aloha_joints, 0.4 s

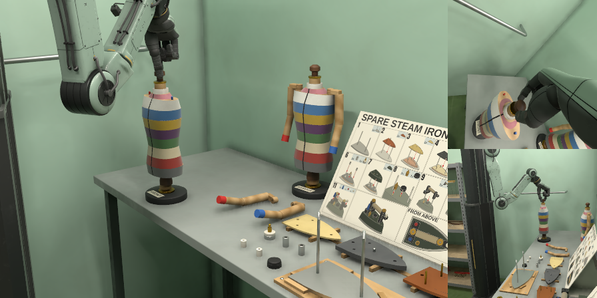R joints -46 0 137 11 -102 -15, 322 336 375, 1 -1 -100, 40 92 0, 12, tips 14 33 148, 26 75 150, 8 54 85, -14 50 75. Torso joints 825. Base. Camera 43 -1259 598, 27 93 -27, 96 -28 -2
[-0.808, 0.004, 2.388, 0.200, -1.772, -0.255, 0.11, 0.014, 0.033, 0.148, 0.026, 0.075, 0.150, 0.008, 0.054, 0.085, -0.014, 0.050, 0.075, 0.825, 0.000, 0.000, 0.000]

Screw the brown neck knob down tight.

[-0.810, 0.004, 2.390, 0.198, -1.775, -0.253, 0.15, 0.020, 0.028, 0.148, 0.021, 0.079, 0.150, 0.008, 0.054, 0.084, -0.014, 0.050, 0.075, 0.825, 0.000, 0.000, 0.000]
